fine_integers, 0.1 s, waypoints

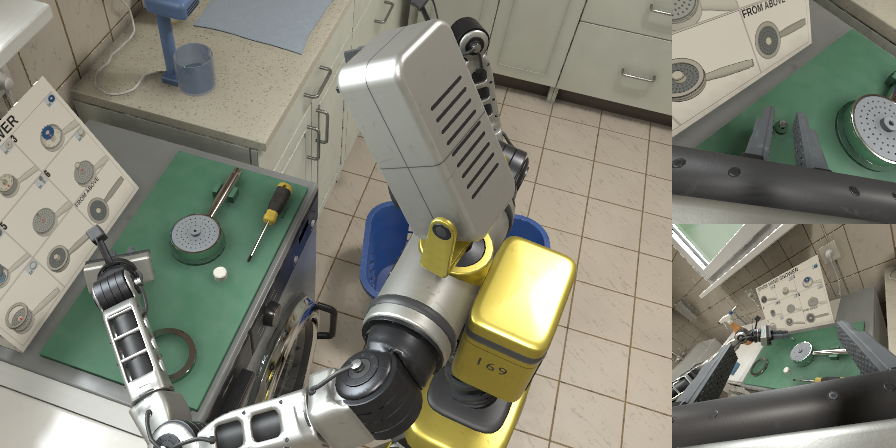R 348 -316 1194, 75 64 -15, 56 -75 -35, 110. L 625 84 918, 56 -59 -58, -73 -69 0, 22. Base. Camera -58 604 1996, 26 -57 -78, -89 -46 3
34780,-31561,119351,-19559,-3332,-14639,11000,62488,8368,91753,23074,-9983,11831,2171,0,0,0

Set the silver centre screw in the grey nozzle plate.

34767,-31552,119355,-19558,-3336,-14639,11000,62461,8339,91761,23092,-9969,11862,2171,-1,0,-3
